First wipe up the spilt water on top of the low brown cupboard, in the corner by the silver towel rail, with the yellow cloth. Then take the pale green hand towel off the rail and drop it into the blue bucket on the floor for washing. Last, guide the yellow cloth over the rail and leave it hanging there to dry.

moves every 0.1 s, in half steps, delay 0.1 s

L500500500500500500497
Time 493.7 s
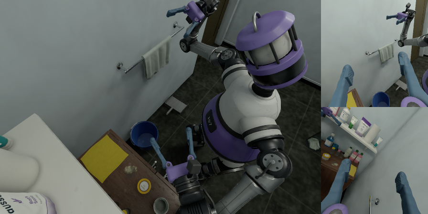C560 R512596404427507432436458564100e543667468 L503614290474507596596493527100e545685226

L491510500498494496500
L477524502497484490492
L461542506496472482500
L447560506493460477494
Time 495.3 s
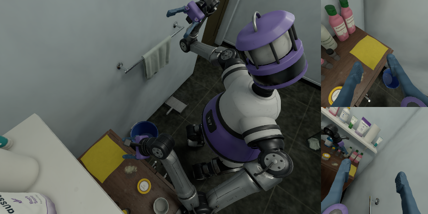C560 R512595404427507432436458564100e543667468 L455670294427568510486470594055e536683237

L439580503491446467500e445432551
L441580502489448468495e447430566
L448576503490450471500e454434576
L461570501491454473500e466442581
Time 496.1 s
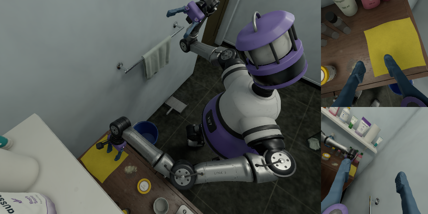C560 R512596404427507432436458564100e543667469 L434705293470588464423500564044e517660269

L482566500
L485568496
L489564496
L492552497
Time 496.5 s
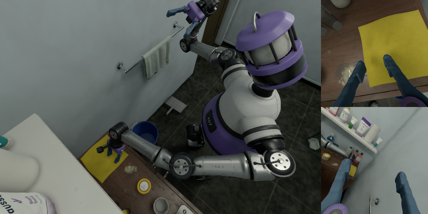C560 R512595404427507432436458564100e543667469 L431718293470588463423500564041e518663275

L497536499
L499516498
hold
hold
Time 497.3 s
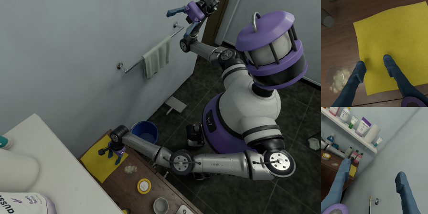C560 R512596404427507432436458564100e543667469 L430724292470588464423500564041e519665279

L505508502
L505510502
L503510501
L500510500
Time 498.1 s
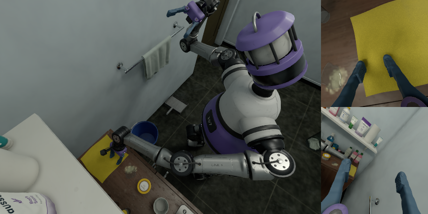C560 R513595404427507432436458564100e543667469 L431728293470588464424500564041e519667278

hold
hold
hold
hold
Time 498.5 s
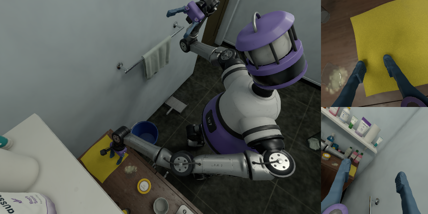C560 R512596404427507432436458564100e543667469 L431728293470588464424500564041e519667278

hold
L501502497499500498490
L501504497499500498490
L504504498500500500490
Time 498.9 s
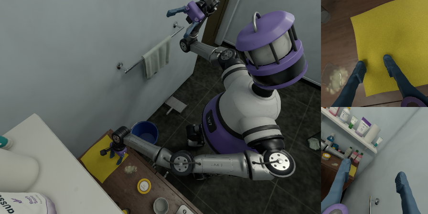C560 R512595404427507432436458564100e543667469 L431728293470589464424501564041e519667278

L504504498500500500490
L503502496500500500490
L503502496500500500490
L503502496500500500490
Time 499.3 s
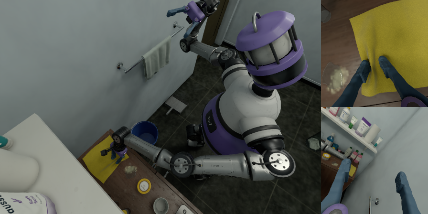C560 R512596404427507432436458564100e543667469 L432728292470588464424500565018e519668277

L502502499500500500491
L502500499500500500494
hold
L501500497
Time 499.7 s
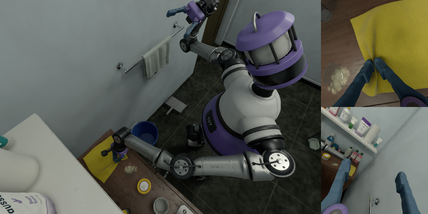C560 R512596404427507432436458564100e543667469 L432728292470588464424500565002e519668275

hold
hold
hold
hold
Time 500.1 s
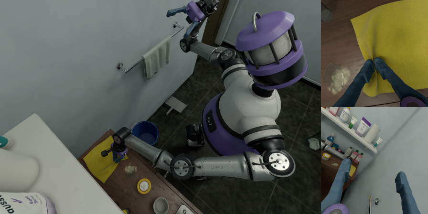C560 R512595404427507432436458564100e543667469 L433728292470588464424500564002e519669275

L512502483
L528506462
L536508447
L540510445
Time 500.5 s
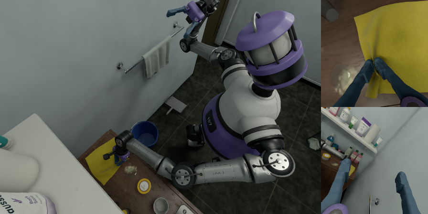C560 R512595404427507432436458564100e543667468 L436728286470588464424500565002e521671267

L541508447
L543508446
L540508449
L540506454
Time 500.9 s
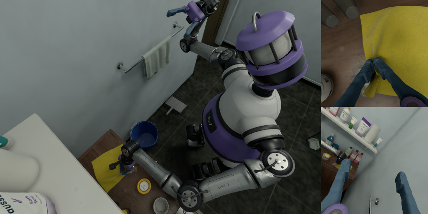C560 R513595404427507432436458564100e543667468 L445728275469588464424500565002e526674249

L541508465
L541508478
L540512492
L539514503
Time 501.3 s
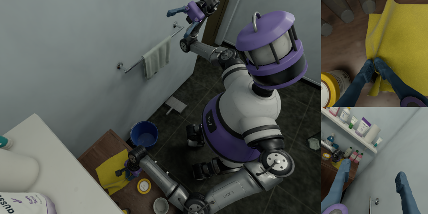C560 R513595404427507432436458564100e543667468 L454728269469588464424499565002e531676238

L535518517
L529522528
L518526538
L508528543
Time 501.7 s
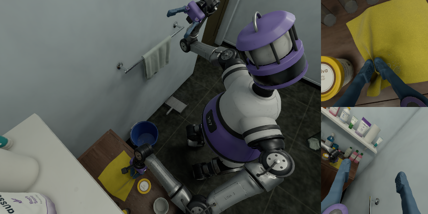C560 R513595404427507432436458564100e543667468 L460728272469588463423499564002e533678235

L494530547
L482530546
L470528539
L462524527
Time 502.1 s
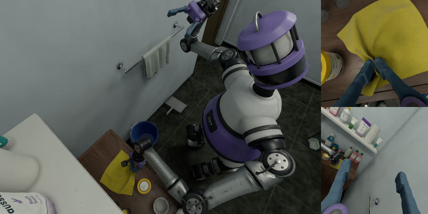C560 R513595404427506432436458564100e543667468 L457728280470588463423501564002e530678242

L460518513
L461512497
L466506481
L476502469
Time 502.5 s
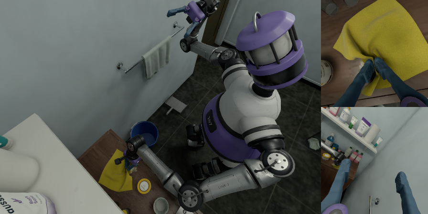C560 R513596404427507432436458564100e543667469 L450728282471589464424501564002e526676249

L489498463
L501496462
L517496465
L528500471
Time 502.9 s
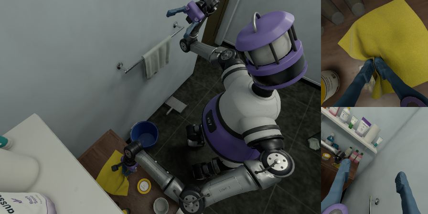C560 R512595404427507432436458564100e543667469 L449728274470588464424500564002e527675245

L533504482
L537508493
L536508509
L530508521
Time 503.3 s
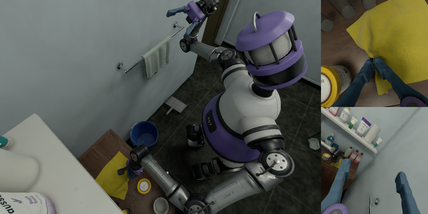C560 R512595404427507432436458564100e543667469 L456728271470588464424500565002e532676237

L516512532
L500516538
L484520536
L473520531
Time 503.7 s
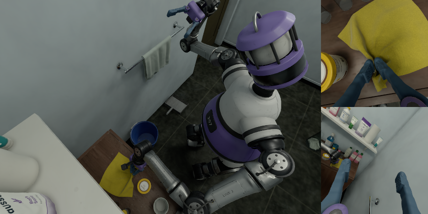C560 R513595404427507432436458564100e543667468 L458728277469588464423500564002e531678239

L466518517
L464514500
L472508484
L486504471
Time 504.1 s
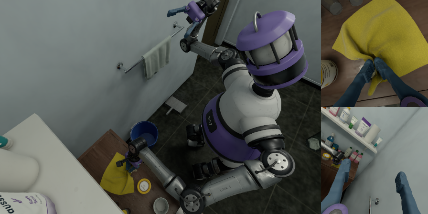C560 R513596404427507432436458564100e543667469 L451728279470589464424500565002e528676245

L505502469
L519500475
L524502490
L521506506
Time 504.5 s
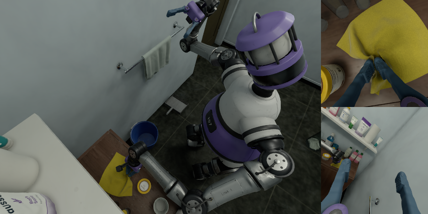C560 R512595404427507432436458564100e543667469 L454728274470588464424500565002e530676241

L512510521
L505514533
L500518542
L499520545
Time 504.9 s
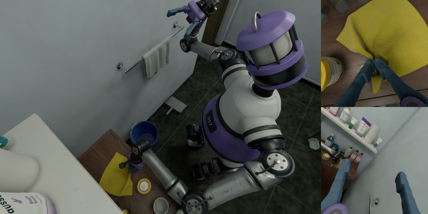C560 R513595404427507432436458564100e543667469 L456728278469588464423500564002e530677242

L499520534
L501522520
hold
hold
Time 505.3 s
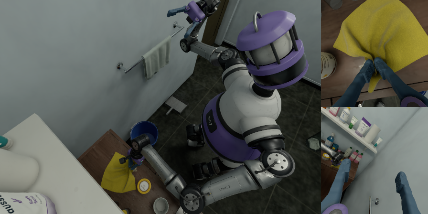C560 R513595404427507432436458564100e543667468 L455728283469588463423500564002e528678246

R491510513504502489500 L493510523508506498500
R484520528507504477500 L487498537515510499500
R483530544509506464500 L480482541519512502500
R485536556513508454500 L477468540520512504500
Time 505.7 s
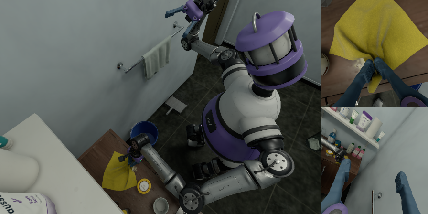C560 R511599408427518434433464564100e545665471 L454728288468590471426495567002e528678247

R489540563517510447500 L478464542521512503500
R487544564518510445500e568434540 L478466542521512503500
R487546564517510443500e579430539 L477466540520512504500
R489548565517512443500e549436523 L478466542520512504500
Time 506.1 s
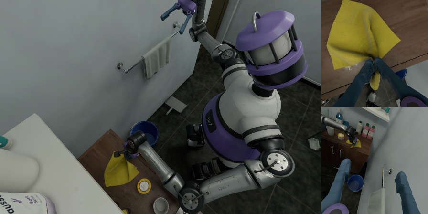C560 R507609423440558444426488566100e562649481 L448719298463592491434481573002e526675248

R489550565518512445500e511456504 L480466541521512503500e497492504
R488554566518510451500e498470501 L479468539520512504500e495496507
R486570576524506473500e541482511 L482474531517510503500
R481582585529500495500e589480519 L487478524512508503500
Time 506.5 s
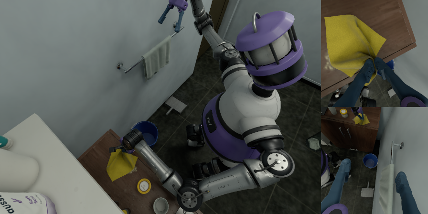C560 R505620437460581456429503571100e563643482 L444713306461592506440470574002e525674250

R481590585530496503500e614466516 L496488515
R481594580530496503500e607454506 L498498505503502501500
R481596576531496505500e588456497
R481594571531496505477
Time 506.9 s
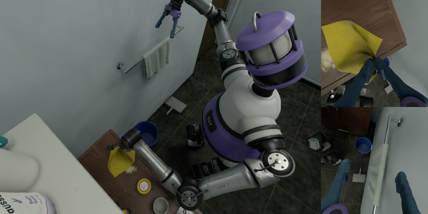C560 R500640456461588475428487568100e585636485 L443711308460591511443466575002e524673251

R477588553529498504500
R474578533524498504460 L500500500
R477560513520496504500
R483538502512498503500
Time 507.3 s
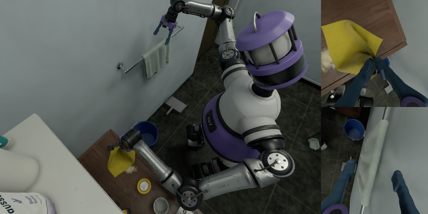C560 R495658466459591491427473562070e594631484 L443711308460591512443466575002e525673250

R490520498
hold
hold
hold
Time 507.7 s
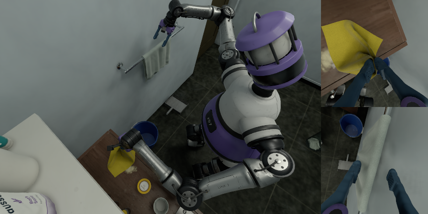C560 R494662466458591495427469561060e593631484 L443711308460591512443466575002e525673250

hold
hold
hold
hold
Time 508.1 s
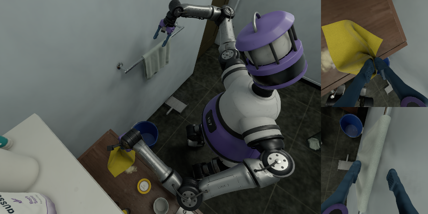C560 R494662466458590495427469561060e593631484 L443711308460591512443466575002e525673250

hold
hold
hold
hold
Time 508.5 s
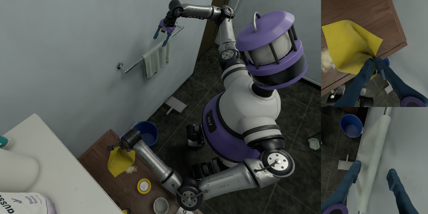C560 R494662466458590495427469561060e593631484 L443711308460591512443466575002e525673250

hold
hold
hold
hold
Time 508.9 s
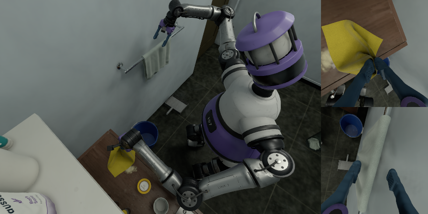C560 R494662466458590495427469561060e593631484 L443711308460591512443466575002e525673250

hold
hold
hold
hold
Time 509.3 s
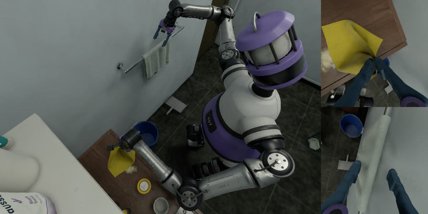C560 R494662466458590495427469561060e593631484 L443711308460591512443466575002e525673250

hold
hold
hold
hold
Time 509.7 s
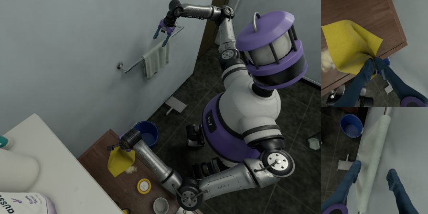C560 R494662466458590495427469561060e593631484 L443711308460591512443466575002e525673250

hold
hold
hold
hold
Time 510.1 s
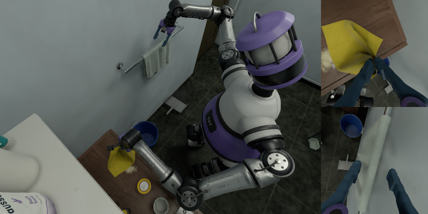C560 R494662466458590495427469561060e593631484 L443711308460591512443466575002e525673250

hold
hold
hold
hold
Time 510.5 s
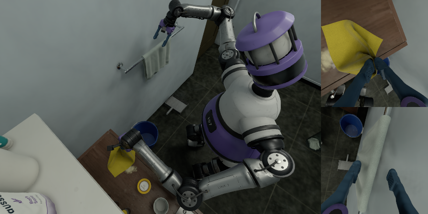C560 R494662466458590495427469561060e593631484 L443711308460591512443466575002e525673250

hold
hold
hold
hold
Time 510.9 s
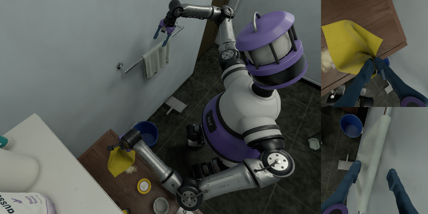C560 R494662466458590495427469561060e593631484 L443711308460591512443466575002e525673250

hold
hold
hold
hold
